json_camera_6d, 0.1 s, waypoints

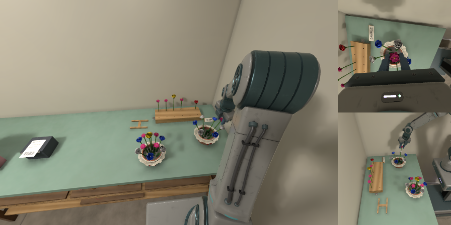R 295 43 741, 12 56 82, 34 75 -56, 27. Base. Camera 736, 0 -75 -67
{"arm": {"position": [0.295, 0.043, 0.741], "rotation": [0.933, -0.345, 0.097, 0.338, 0.755, -0.562], "gripper": 0.027}, "base": [0.000, 0.000, 0.000]}

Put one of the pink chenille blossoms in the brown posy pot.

{"arm": {"position": [0.287, 0.063, 0.764], "rotation": [0.932, -0.348, 0.100, 0.342, 0.753, -0.562], "gripper": 0.021}, "base": [0.000, 0.000, -0.001]}
